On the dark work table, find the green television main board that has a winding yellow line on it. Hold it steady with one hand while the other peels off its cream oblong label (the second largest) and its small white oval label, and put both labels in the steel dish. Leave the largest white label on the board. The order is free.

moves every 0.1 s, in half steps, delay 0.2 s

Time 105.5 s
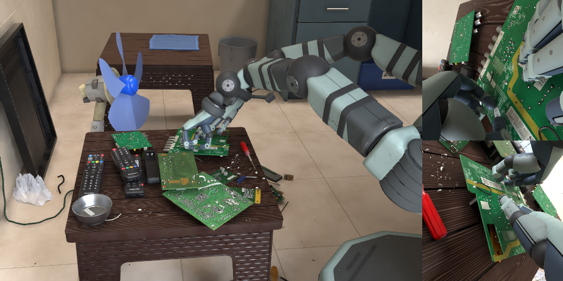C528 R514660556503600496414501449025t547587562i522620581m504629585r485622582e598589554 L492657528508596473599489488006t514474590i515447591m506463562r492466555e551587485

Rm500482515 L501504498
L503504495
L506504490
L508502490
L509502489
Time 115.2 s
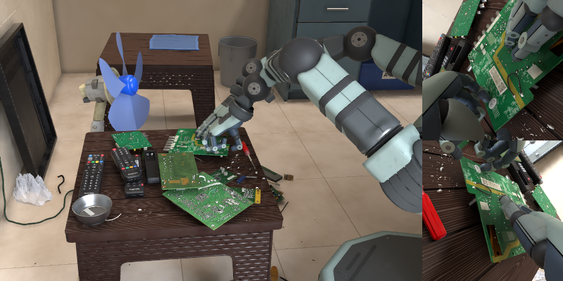C528 R514660556503600496414501449025t547587562i523620581m504629586r485622582e598589554 L510656524512599492599488499026t513487590i513434591m506463562r492466555e543574472

Li500501501
hold
L504502499
L510502497500504500500
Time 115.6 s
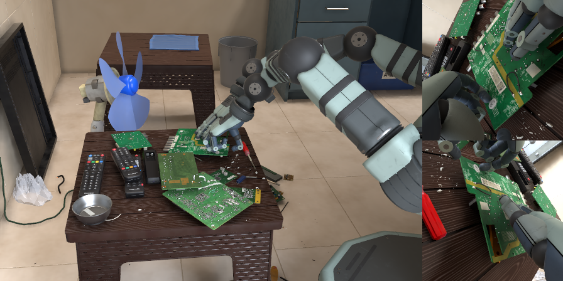C528 R514660556503600496414501449025t547587562i523620581m504629586r485622582e598589554 L510656524511599492599488499025t513487590i513435592m506463562r492466555e543574472

L515502496500508500500
L520500497500510500500
L520500497499510498500
L520502497499510498500
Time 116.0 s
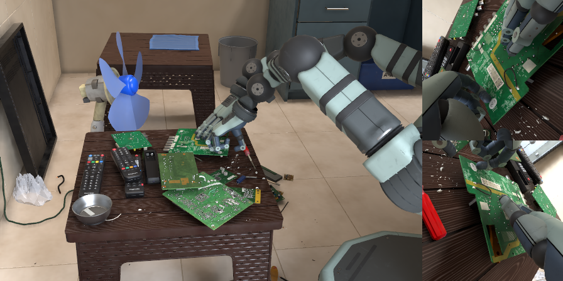C528 R514660556503600496414501449025t547587562i523620581m504629586r485622582e598589554 L513655524511599492599489494025t513487590i513435592m506463562r492466555e543573471

L517502495502510499500i500499500
hold
hold
hold
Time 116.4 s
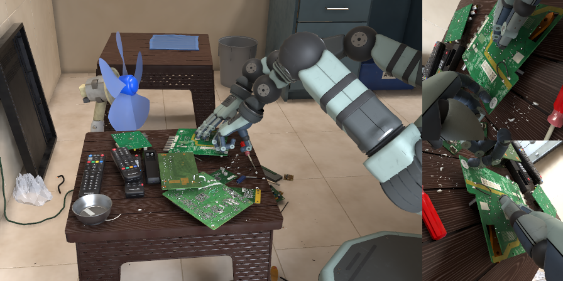C528 R514660556503600496414501449025t547587562i523620581m504629586r485622582e598589554 L516655523510599492599489488026t513487590i513434592m506463562r492466555e542571469

L500502500
L499502502
Rm500482515 L499502504
L499502504
L501502504
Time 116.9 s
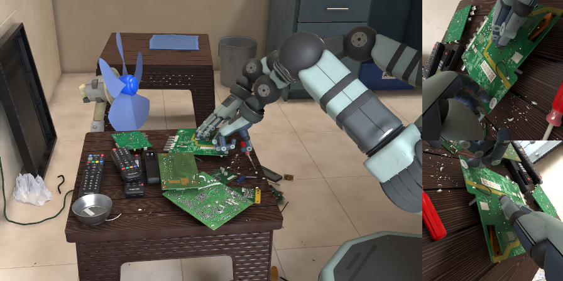C528 R514660556503600496414501449025t547587562i523620581m504629586r485622582e598589554 L516655524510599492599489488025t513487590i513434591m506463562r492466555e543571470

L502502501
L504502501
L504502499
L504502499
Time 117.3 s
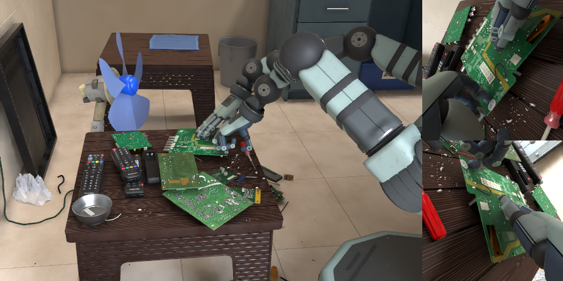C528 R514660556503600496414501449025t547587562i523620581m504629586r485622582e598589554 L516655524510599492599489488026t513487590i513434591m506463562r492466555e543571470

Li500501500
hold
hold
hold
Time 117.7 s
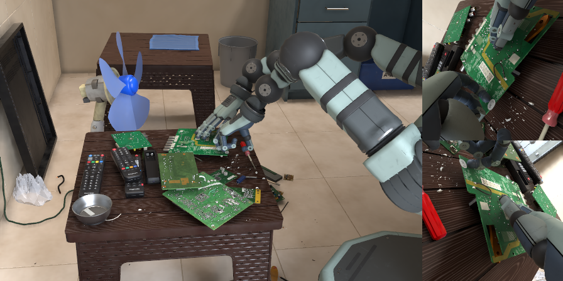C528 R514660556503600496414501449025t547587562i523620581m504629585r485622582e598589554 L516655524510599492599489488026t513487590i513434591m506463562r492466555e543571470

L498494501t500498500i500503500
L496488499t501495500i501506500
L496488499503506512500t501491500i501509500
L495494497506510523500t501490500i501510500
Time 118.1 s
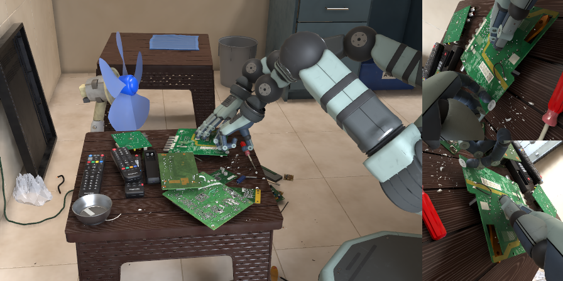C528 R513660556503600496414501449025t547587562i523620581m504629585r485622582e598589554 L516654524510599492599489488022t513485590i514437591m506463562r492466555e543570470

L497500497510514528500t501493500i501505500
L498500499510514530500t501495500i501504500
L499502498510514530500t500499500i500501500
L499502498510514530500t500502499i501505499m500500499r500500499
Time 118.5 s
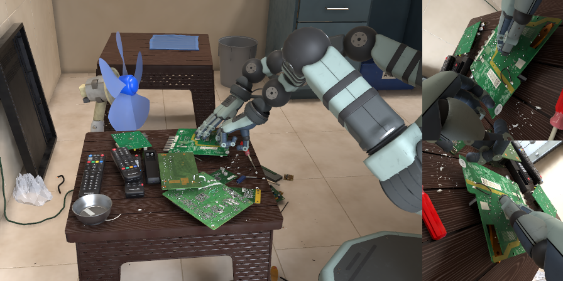C528 R514660556503600496414501449025t547587562i523620581m504629585r485622582e598589554 L515654524494600496598505481009t514476590i515445591m506463562r492466555e544569469

L497502497512514528500t500504500i500501500m500500501r500501500
L497504497512514528500t500499500i500502500m500500501
L497506497510514530500t500496501r500500501
L497506497510514530500t500496500i500501501
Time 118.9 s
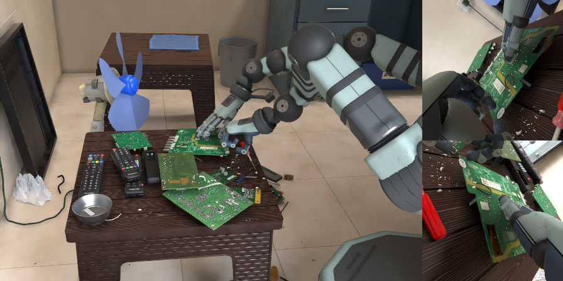C528 R514660556503600496414501449025t547587562i523620581m504629585r485622582e598589554 L514654524471595507591530471009t514477590i515448591m506463562r492467555e548568472

L497506497510512530500t501496498i501504498m500500499r500499499
L497506497510512528500t501491495i502510495m500500497r500500497
L497508497510514528500t500499500i500499500m499500500r500501500
Rm499482516 L497508497510514528500m500500501r500500501
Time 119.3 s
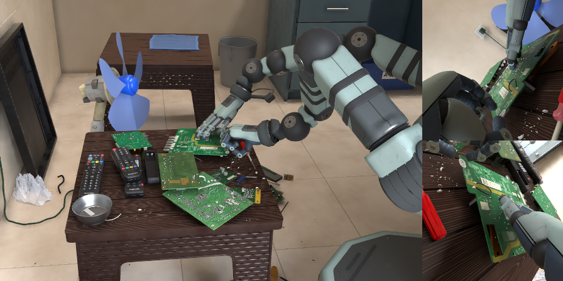C528 R514660556503600496414501449025t547587562i523620581m504629585r485622582e598589554 L513655524452586517579551466000t515471589i516453589m506463561r492466554e552572478

L498506499507508519500
L500502500t500502501i499498501
hold
hold
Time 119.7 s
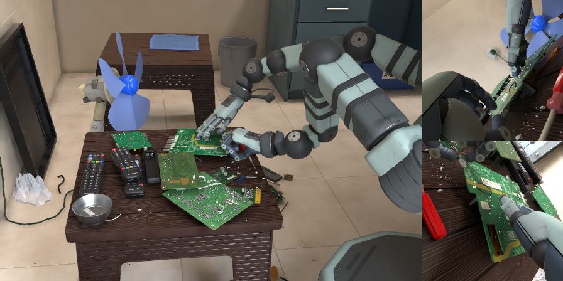C528 R514660556503600496414501449025t547587562i523621581m503629585r485622582e598589554 L512655524442578525569563464003t515472590i515449591m506463562r492466555e556578484

L498504501
Rm500482516 L497508503
L495510505
L493508504
L494504502
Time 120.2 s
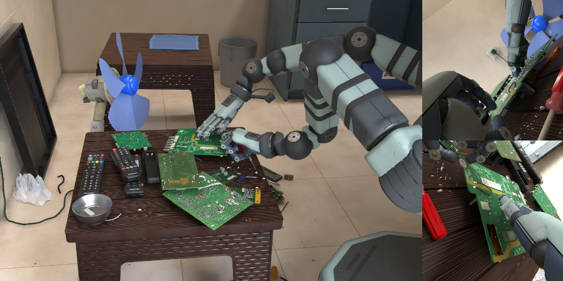C528 R514660556503600496414501449025t547587562i523621581m503629585r485622582e598589554 L512656525442578525569563464003t515472590i515449591m506463562r492466555e556579484

hold
L500500500
Rm500482515
hold
L498500501
Rm500481515 L494500502
hold
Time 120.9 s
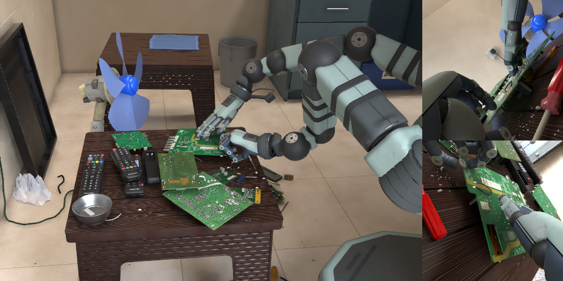C528 R514660556503600496414501449025t547587562i523620581m504629585r485622582e598589554 L511657525442578525569563464003t515472590i515449591m506463562r492466555e555579484

Rm500481516 L500498500
Rm500480516 L502496499
L502496499
Rm500480517 L501496498
